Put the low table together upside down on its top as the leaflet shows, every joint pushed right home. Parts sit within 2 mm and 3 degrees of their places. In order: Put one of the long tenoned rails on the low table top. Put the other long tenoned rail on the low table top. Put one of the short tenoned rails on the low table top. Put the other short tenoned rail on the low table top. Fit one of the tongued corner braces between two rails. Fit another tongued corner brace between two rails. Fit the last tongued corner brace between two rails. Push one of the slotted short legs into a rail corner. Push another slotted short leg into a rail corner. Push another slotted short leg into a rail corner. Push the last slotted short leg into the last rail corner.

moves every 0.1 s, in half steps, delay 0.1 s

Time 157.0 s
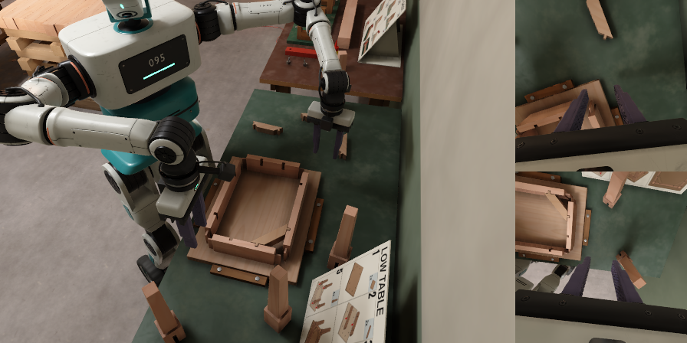C547 R461672363500600500472500404044e388606382 L552721478500600499592499461054e532635549

L556520591502480500500
L556526589502480500500e486506549
L554538585500480500500e486506539
L548548576500482500500
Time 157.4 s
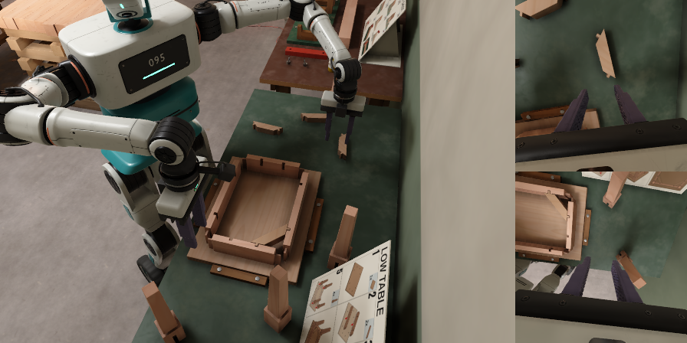C547 R461672363500600500472500404044e388606382 L563726495500600500596500474054e529637560

L531550554502488500500
L517542527500494498500
L506524508500498498500
hold
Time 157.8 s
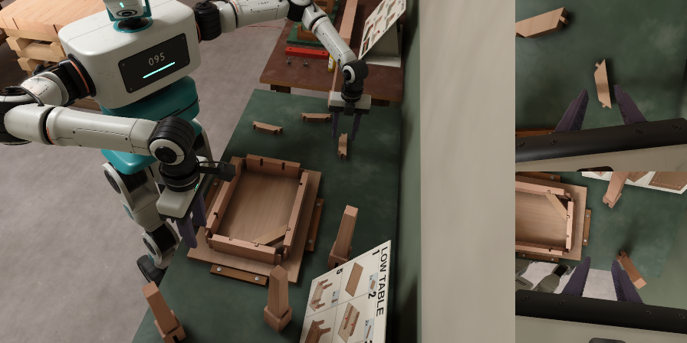C547 R461672363500600500472500404044e388606382 L569736505500600499598500481054e528639562

L500500498
hold
L500502500
L502510498
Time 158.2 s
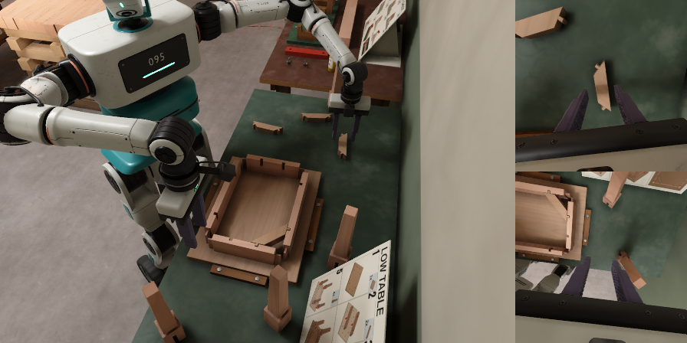C547 R461672363500600500472500404044e388606382 L569736505500600500598500481054e528639561

L502522498
L502534498
L502542500500500500482
L500538500
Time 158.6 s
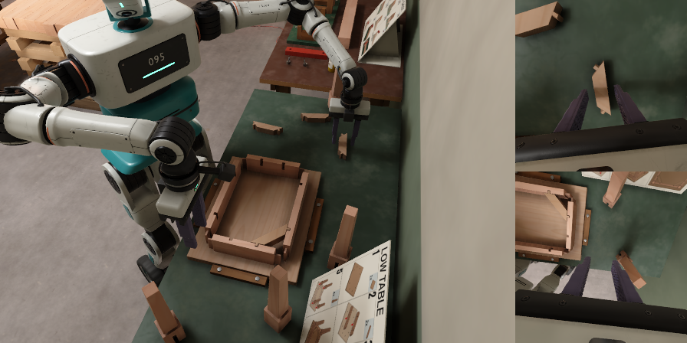C547 R461672363500600500472500404044e388606382 L569743505500600500598500481054e529642559

L500528500
L500514500
L500504500
hold
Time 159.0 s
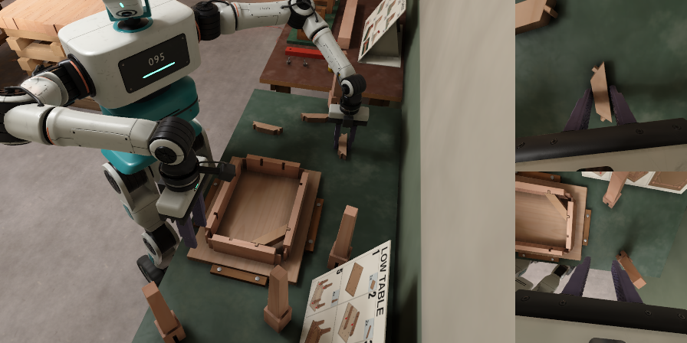C547 R461672363500600500472500404044e388606382 L569747505500600500598500481036e529643557

L500500500500500500464
hold
hold
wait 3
L498480496500504500500
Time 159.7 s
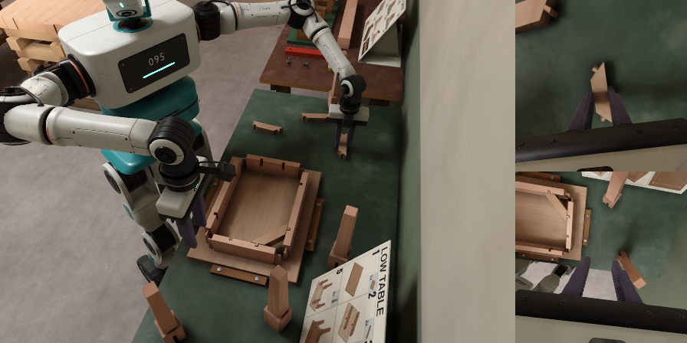C547 R461672363500600500472500404044e388606382 L569747505500600500598500481027e529643557

L492458492500512500500
L477440479500530500500
L464432464502550500500
L454440456502564500500
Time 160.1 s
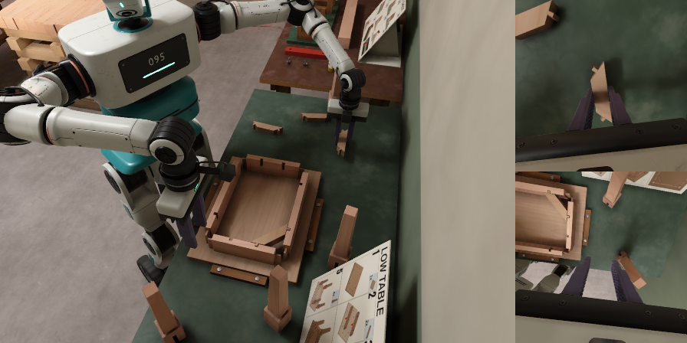C547 R461672363500600500472500404044e388606382 L565735500500600500592500460027e529640560

L450454454500568502500e504482492
L450464452500570502500e505484486
L450468450500570500500e505486476
L448472449500570500500
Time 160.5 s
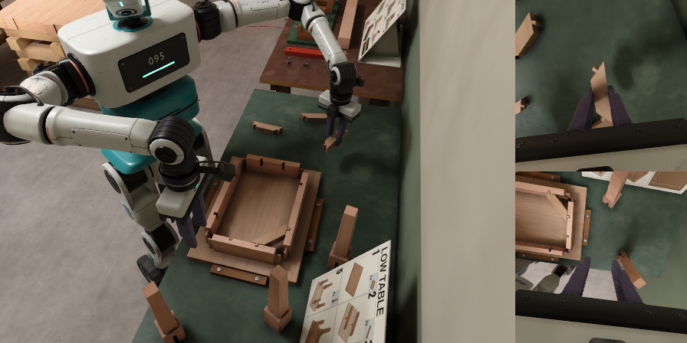C547 R461672363500600500472500404044e388606382 L554726490501600500558500419027e530636557

L450474452500570502500
L450478452500570502500
L450478452500570500500
L450476450500570500500
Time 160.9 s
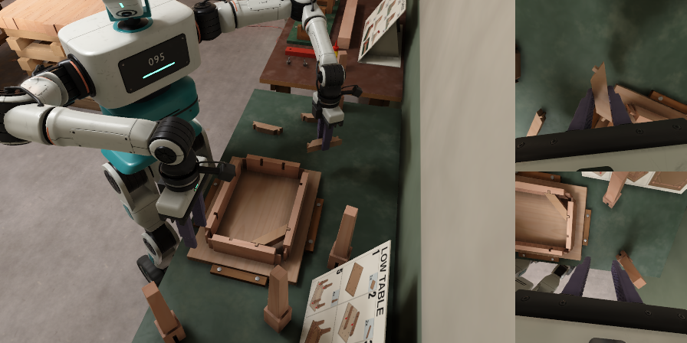C547 R461672363500600500472500404044e388606382 L544722480500600500515500401027e531635551

L448478449500568502500
L448480449500568502500e506484456
L450482452500570502500
L450488452500570500500
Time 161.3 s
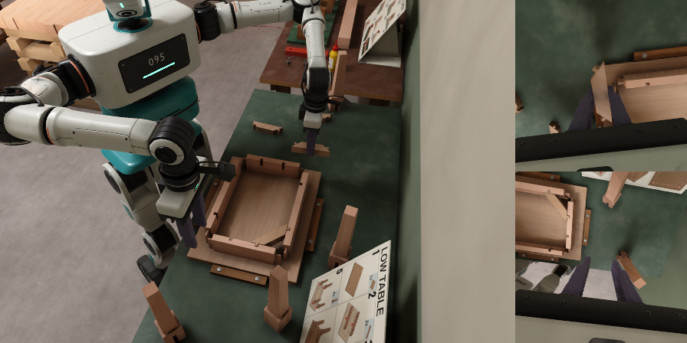C547 R461672363500600500472500404044e389606382 L533717469500600500463501407027e533632541

L448496451500570500500
L450510454498568502500
L456524456498562502500
L469538471500542500500
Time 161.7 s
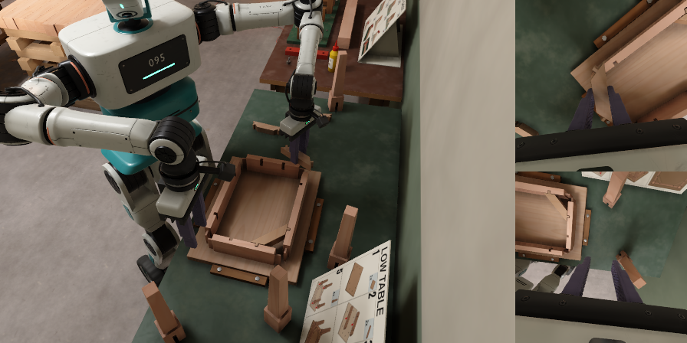C547 R461672363500600500472500404044e389606383 L522717459500600500421500438027e533633530

L485540483500522500500
L494526496
L500508500498502500500
hold
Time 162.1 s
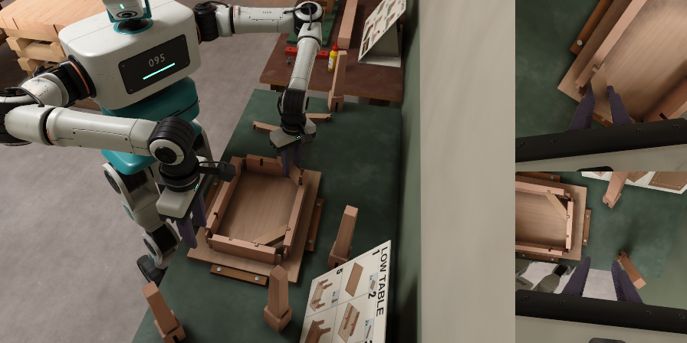C547 R461672363500600500472500404044e389606382 L518724456500600501413500451027e533636527

hold
L502506500
L502514502
L500518502
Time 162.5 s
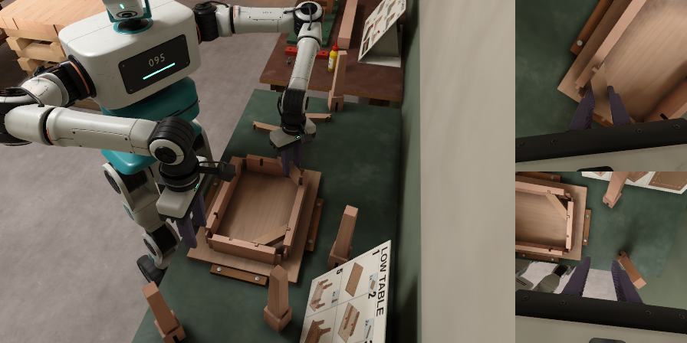C547 R461672363500600500472500404044e388606382 L519725456500600500413500451027e533636527

L500520500
L500522500e500504494
L500526500e500502494
Re500500498 L500528500e500510494
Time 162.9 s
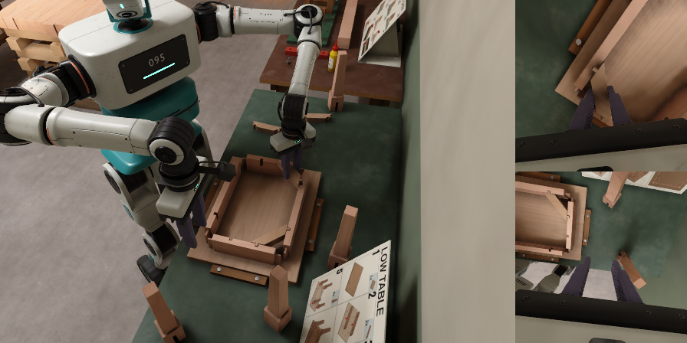C547 R461672363500600500472500404044e388606382 L519730456500600500413500451027e533638526

L500528500
L500516500
hold
hold
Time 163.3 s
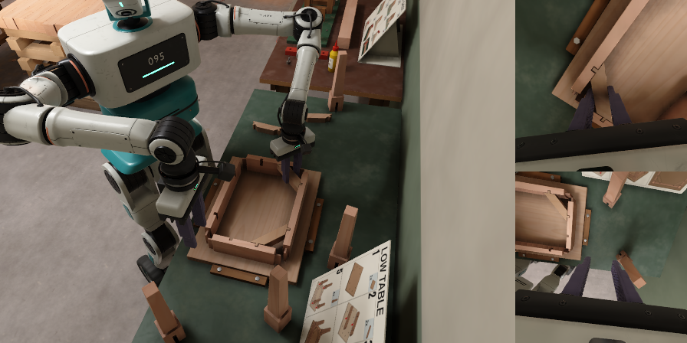C547 R461672363500600500472500404044e388606382 L519733456500600500413500451027e533639525

L500506500500500500510
L500504500500500500514
L500502500
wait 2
L500496500
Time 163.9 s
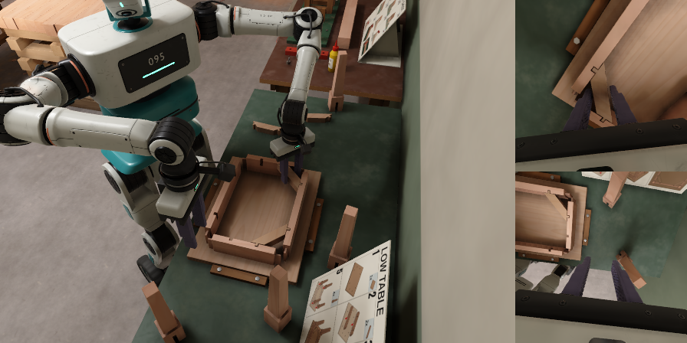C547 R461672363500600500472500404044e388606382 L519734456500600500413500451041e533639525

L500478502
L500458508500498502513
L493436528502492504500
L486424551504486508500
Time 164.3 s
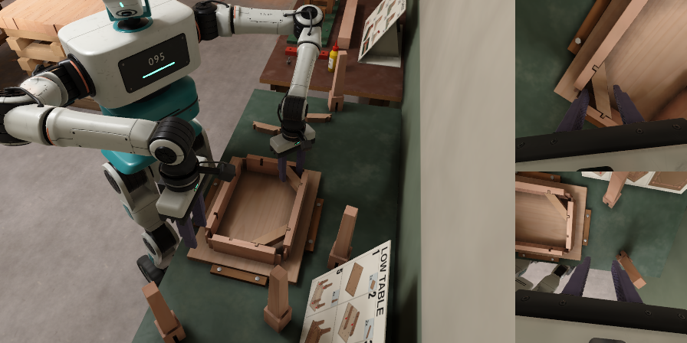C547 R461672363500600500472500404044e388606382 L519727457499600500413499450054e533636529

L478438581507480512500
L475462597507476514500
L473484605509472514500e488496594
L471500607511472515500
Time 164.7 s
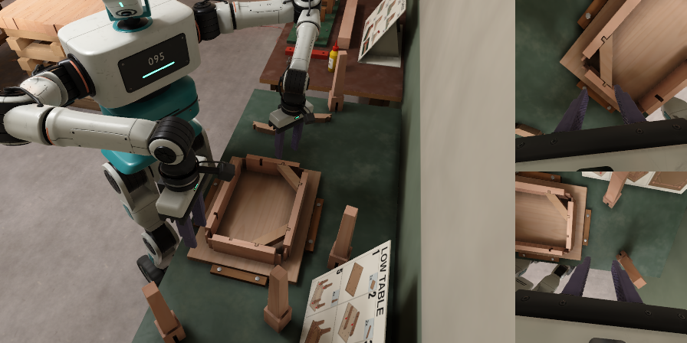C547 R461672363500600500472500404044e388606382 L514715478489599503424494435054e532633549

L471510607513472517500
L471518607513472517500
L471520607513474515500
L471522607515474513500
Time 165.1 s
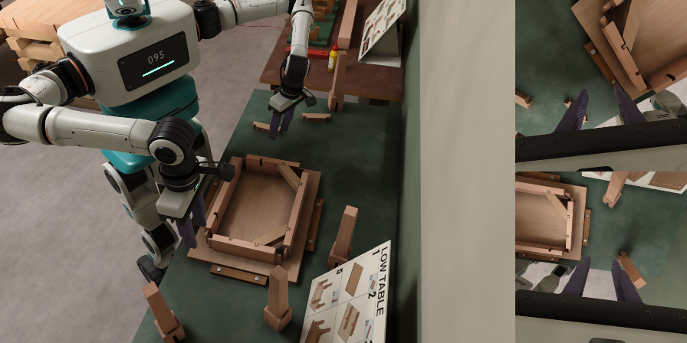C547 R461672363500600500472500404044e388605382 L508718498478597508438492422054e525636569

L473526603515474513500
L473532601515474513500e448518574
L475542595514476511500e449516564
L478550585514480511500e460508544
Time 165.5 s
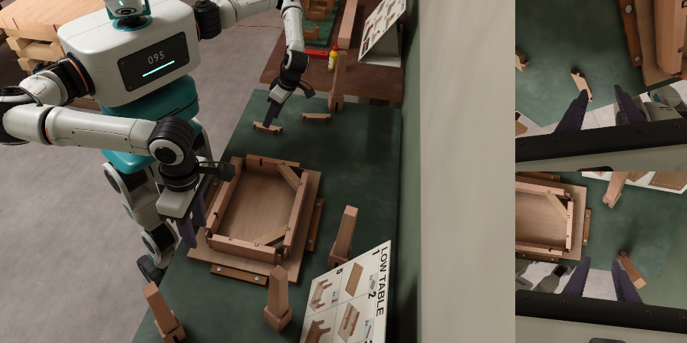C547 R461673363500600500472500404044e388606382 L502725521467594512456497410054e514639585

L485550557510488506500e481502519
L495544528506494502500e498502500
L498526510e504502494
Le502502498
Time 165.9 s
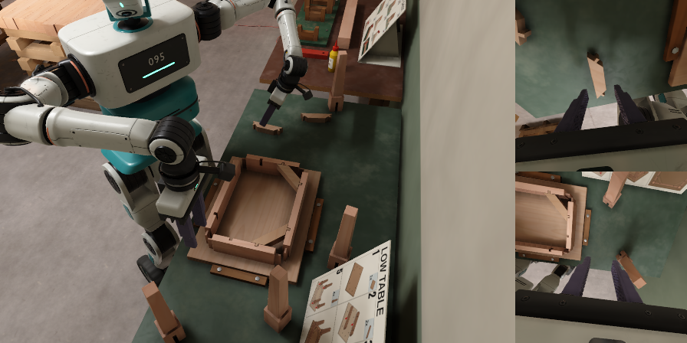C547 R461672363500600500472500404044e388606382 L500735532462591515464500407054e512640587

hold
hold
L502510500
L502522500
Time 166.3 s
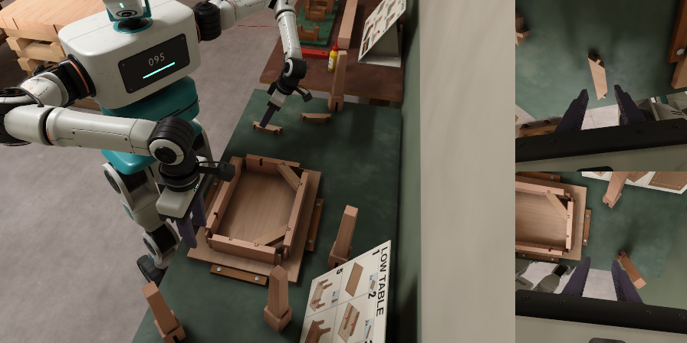C547 R461672363500600500472500404044e388606382 L500736532462591515464500407054e512640587

L500534500
L500540498500500500482
L500538500
L500528500498500500500
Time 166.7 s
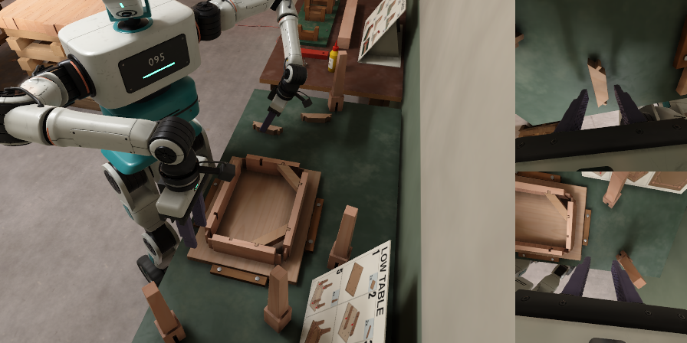C547 R461672363500600500472500404044e388606382 L500743532462591515463500407054e515641583

L500514500
hold
hold
L500500500500500500464
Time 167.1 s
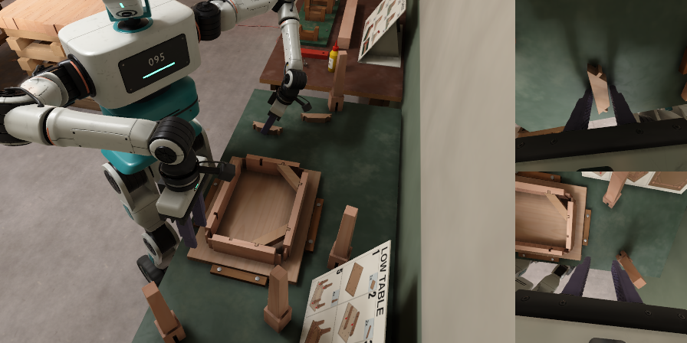C547 R461672363500600500472500404044e388606382 L500745532462591515463500407036e516641583

hold
hold
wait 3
L500480496500502500500
L502458490498508498500
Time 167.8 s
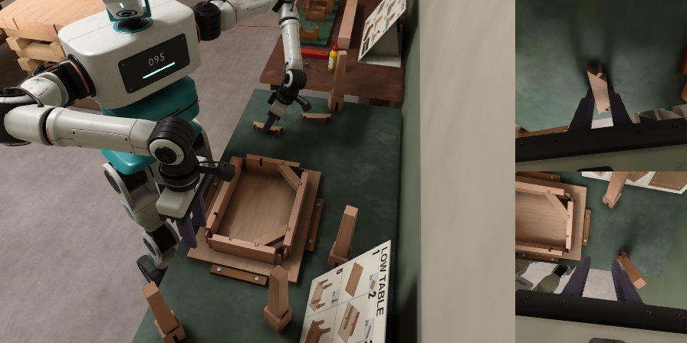C547 R461672363500600500472500404044e388606382 L500744531462591515463500407027e515641583

L505438472492526496500
L506430452486542493500
L509438436484554491500
L509454428484562489500
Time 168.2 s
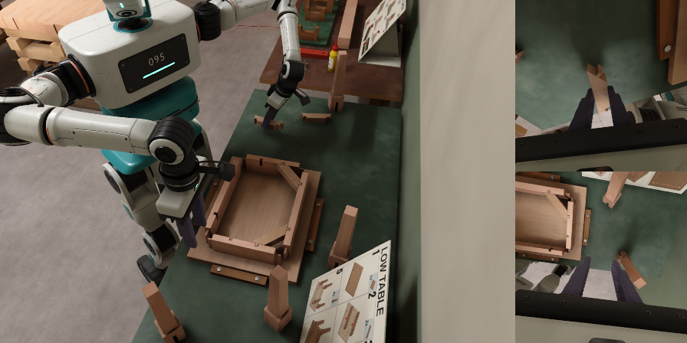C547 R461672363500600500472500404044e388606382 L501732524470594515443495418027e517640582

L510468424486566489500e549490430
L508476426488566489500e550486420
L503478428490566490500e546486414
L499476430492568490500e536486410
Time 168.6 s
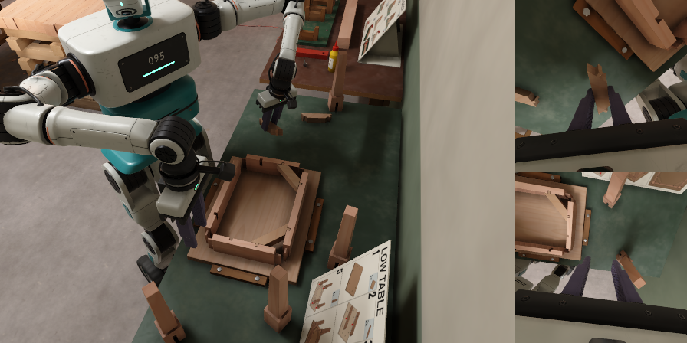C547 R461672363500600500472500404044e388606382 L503725508486597518410495456027e527637564

L495476430496568492500e533484403
L489476431498566492500e525484397
L483476433500566490500e517482391
L477476437504566490500e509478386
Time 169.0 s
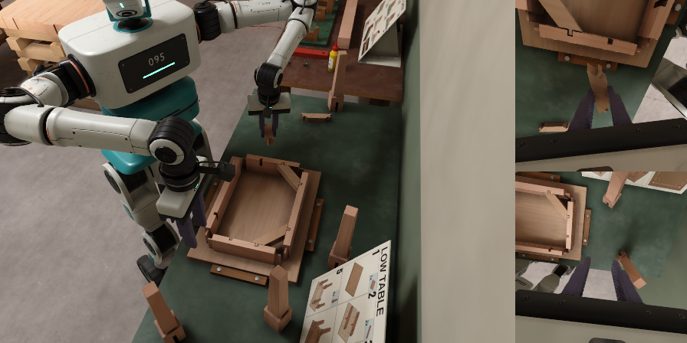C547 R461672363500600500472500404044e388606382 L501719493503598518400502507027e533634541

L471476439508566490500
L467476438510566492500
L465480438512566493500
L463490440514564493500
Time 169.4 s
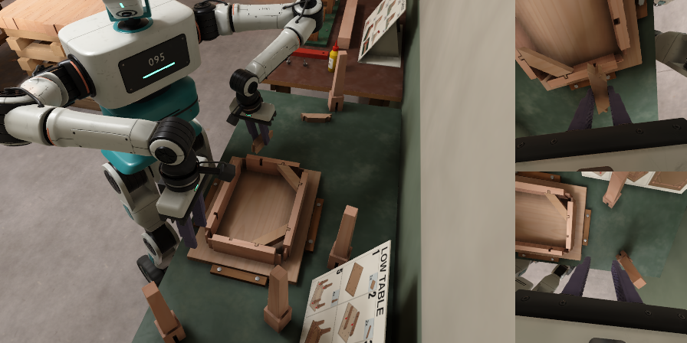C547 R461672363500600500472500404044e388606382 L494714479520596519417506555027e531630515

L463510444516560491500
L466530448518554493500
L478542467512536497500
L491542486504516498500
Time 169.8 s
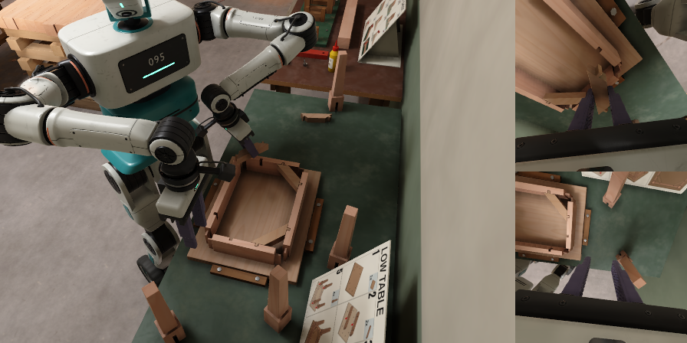C547 R461672363500600500472500404044e388606382 L487718467534592520448500585027e522633493

L498526496500506500500
hold
L500500500
hold
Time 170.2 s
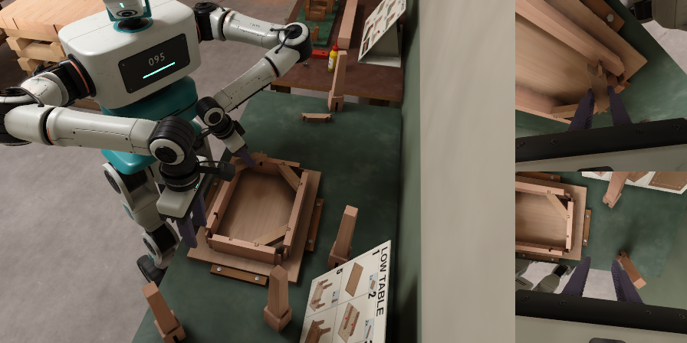C547 R461672363500600500472500404044e388606382 L486722466535592519452500588027e521635492

L500502502
L500508502502498498500
L498516502
L498518502
L498520502
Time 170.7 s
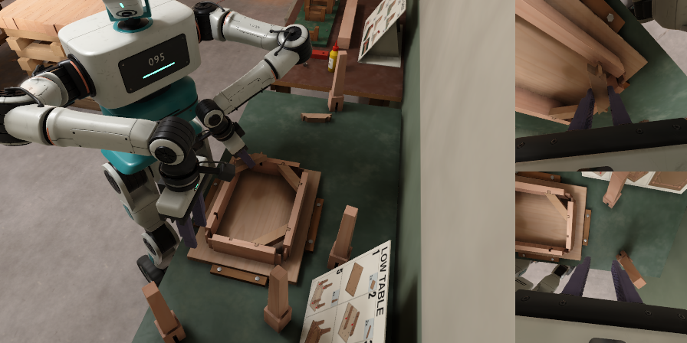C547 R461672363500600500472500404044e388606382 L486725467536591521451500587027e521636491

L500524500
L500528500
L500528500
L500528500
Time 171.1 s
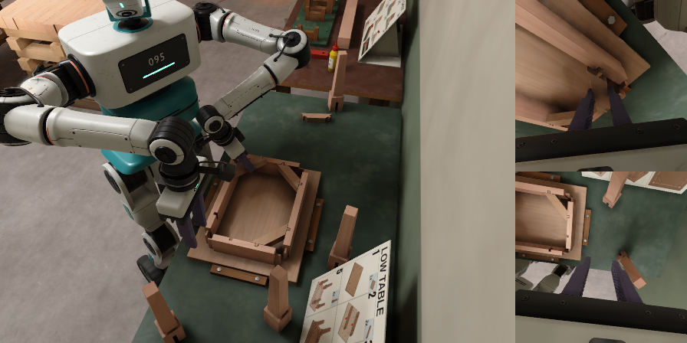C547 R461672363500600500472500404044e388606382 L486730467536591521451499587027e520640490

L500518500
hold
hold
hold
R488500489 L500508500500498500510
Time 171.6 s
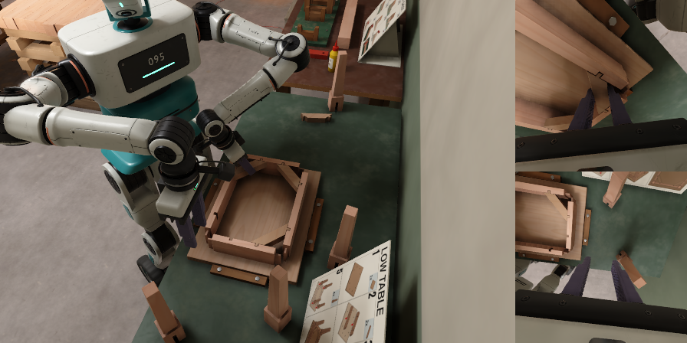C547 R461672363500600500472500404044e388606382 L486732467536591521451500587027e520641490

R475500477 L500504500e496498496
R458500460 Le498496498
R444500449 L500500500
R437500445 L502480502500502502500
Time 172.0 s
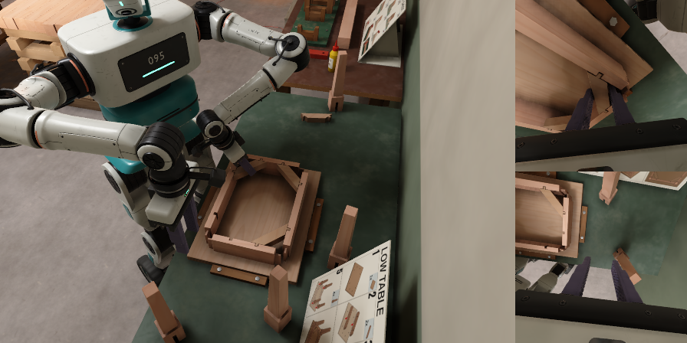C547 R452672356500600500472500404044e381606380 L486732467536591521450499587037e519640489

R436500447 L510456508500502502517
R450500458 L533444526500506506500
R469500472 L558444545500510510500
R487498487 L575460558499514512500
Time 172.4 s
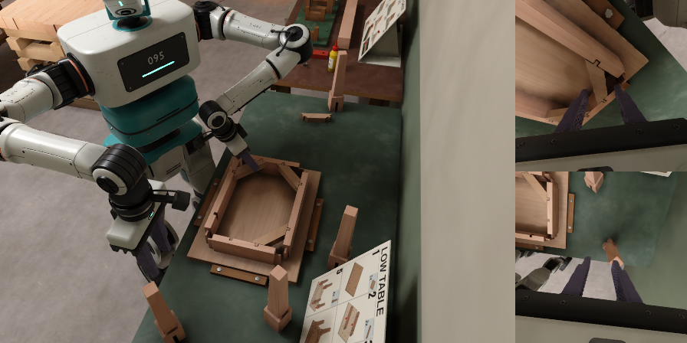C547 R442672347500600500472500404044e373608378 L491723470534592520454498589054e526632502

L581480564499516512500
L583494566499516514500
L583500570499516512500
L581504572499516512500
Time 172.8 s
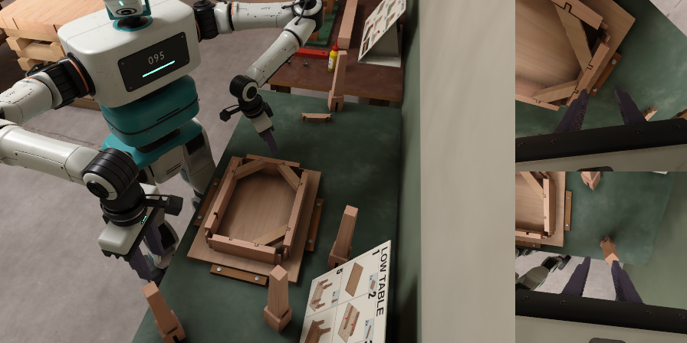C547 R441672346500600500472500404044e373608378 L511719486525596514466495594054e533629536

L578504576499518512500
L574506580499518512500
L568504583497518512500
L562504589497518512500
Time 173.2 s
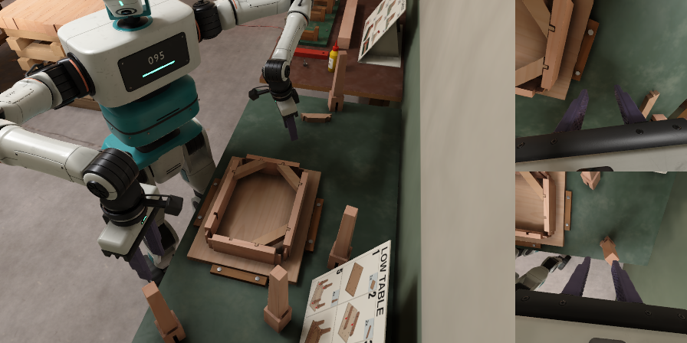C547 R441672346500600500472500404044e373608378 L527720503517598509480494598054e525633569

L560504593497518512500
L554506595498518510500e421540594
L549506596498518510500e424544576
L545512596497518512500
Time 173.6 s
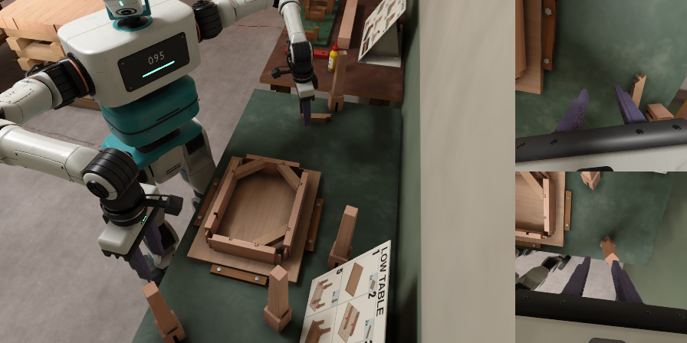C547 R441672346500600500472500404044e373609378 L539721524509600504494496600054e508642591

L544520594496518510500
L540538588498516508500
L536554578498514508500e477508515
R500502500 L524556551e494504504
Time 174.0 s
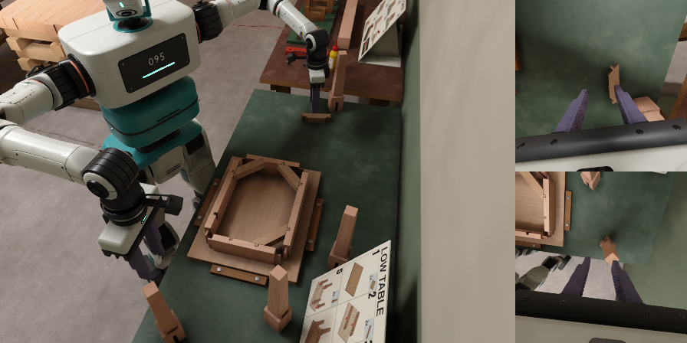C547 R441672346500600500472500404044e373609378 L547727541502600501505499600054e499646598

Re500494502 L511548523500504502500e504496496
L504528506e506496496
Le504494498
hold
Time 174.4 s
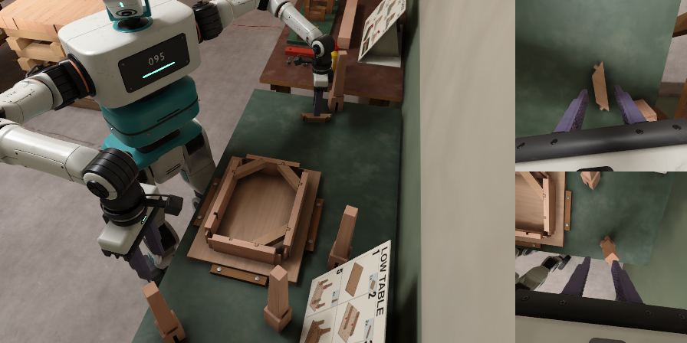C547 R441672346500600500472500404044e373608379 L550736546500600500508500600054e500645597

hold
L502510498
L502524496
L500536496500502500500e519484489
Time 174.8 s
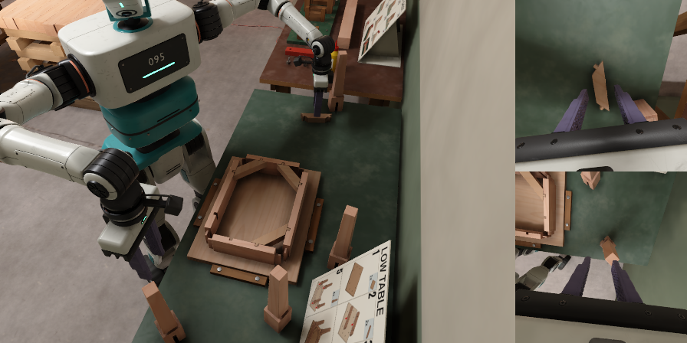C547 R441672346500600500472500404044e373608379 L550737546500600500508500600054e501644596

L500542498500502500482e521480487
L500538500e519488487
L500528500e512494491
L500514500e506494496
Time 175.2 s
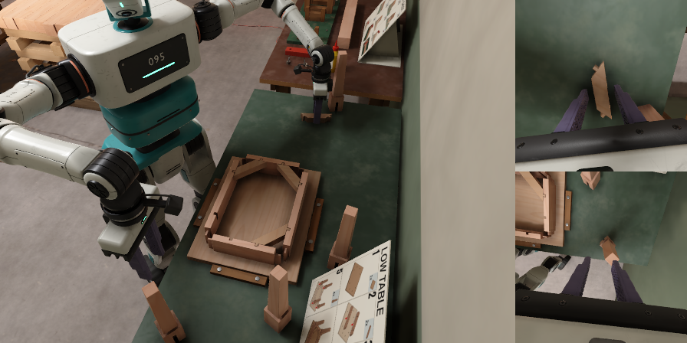C547 R441672346500600500472500404044e373608379 L550745545500600500509500600053e505641593

L500504500
hold
L500500500500500498464
hold
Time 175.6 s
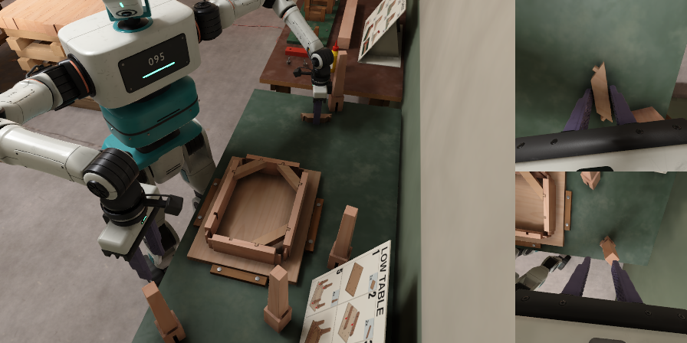C547 R441672346500600500472500404044e373608379 L550747545500600500508500600028e506641593

hold
hold
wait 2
L498480494
L493460486500502500500
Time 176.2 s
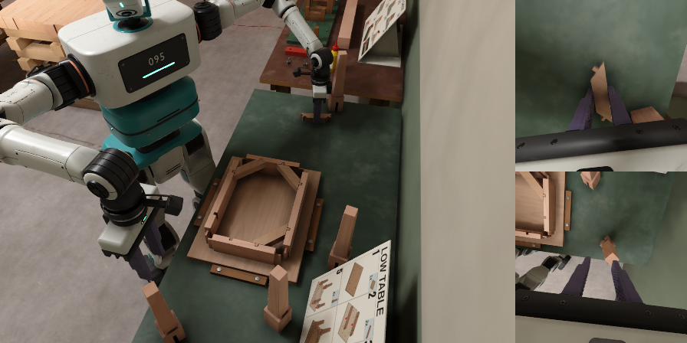C547 R441672346500600500472500404044e373608379 L550746545501600500508500600027e505641594

L480446465500508500500
L467440442500512502500
L457448426500514502500
L450460416500518502500
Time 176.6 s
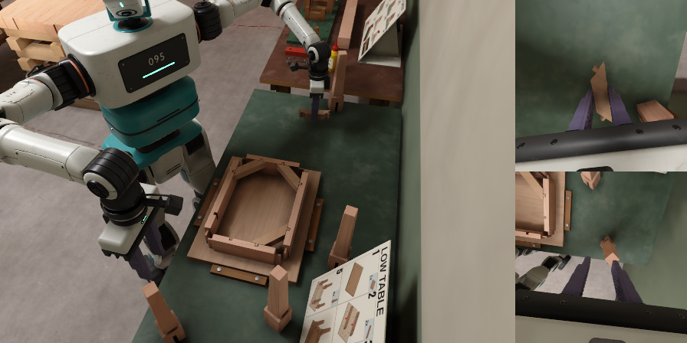C547 R441672346500600500472500404044e373608379 L544734536501600500515500599027e505641594

L448472411500518500500
L446478409500518500500
L446482409498518502500
L448484409498518502500
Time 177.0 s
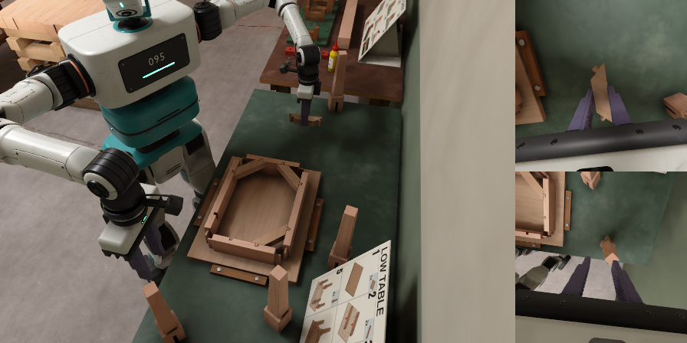C547 R441672346500600500472500404044e373608379 L533728517501600500528499596027e515639584

Re500500500 L446484409500520500500e556484427
L446484409500520500500
L448484409498518500500
L444486409498518502500
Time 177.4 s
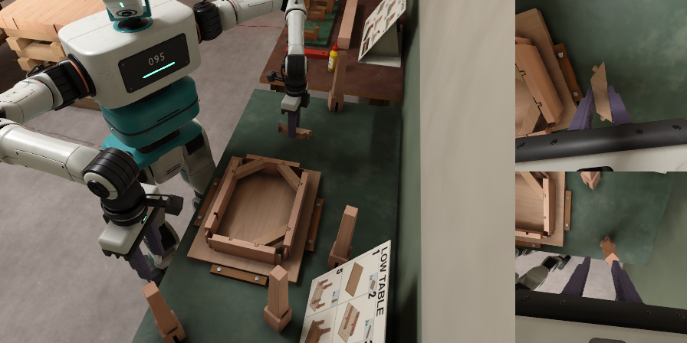C547 R441672346500600500472500404044e373608379 L520724494501600500543499590027e526636566

L446486409498518502500
L448484409498518502500e527480391
L448484409498518500500
L448484409500518500500
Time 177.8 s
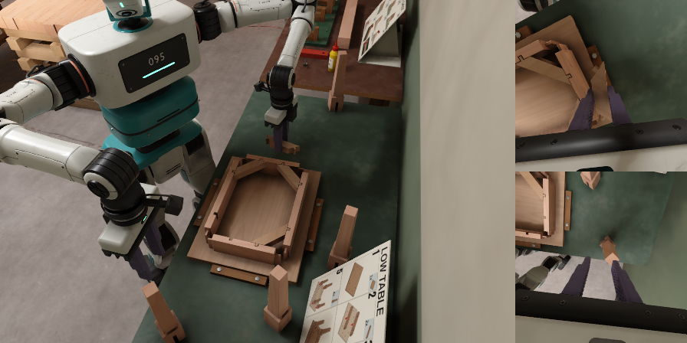C547 R441672346500600500472500404044e373608379 L509721477501600500554500584027e533632542

L446486409500520500500
L446484407498520500500
L446484409498518502500
L446484409498518502500e479492403
